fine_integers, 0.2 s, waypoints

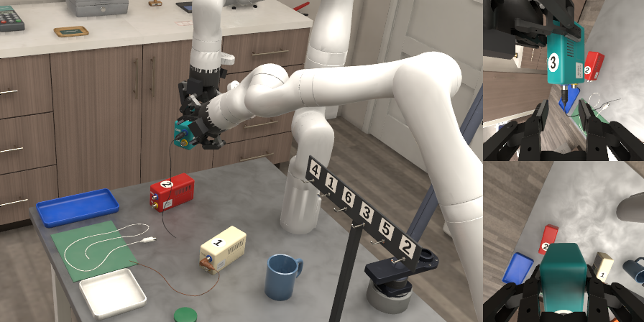R 295 -492 279, 0 0 -100, -58 81 0, 49. L 372 -381 313, 18 -74 -64, -40 54 -74, 47. Camera 877 793 994, -42 -75 -51, -90 43 10
29524,-49219,27863,-9603,29901,9,4941,37159,-38076,31258,7030,-27499,13249,4698

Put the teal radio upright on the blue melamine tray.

31368,-49860,28059,-8977,30093,16,3974,36534,-35485,34057,7021,-27532,13175,4698
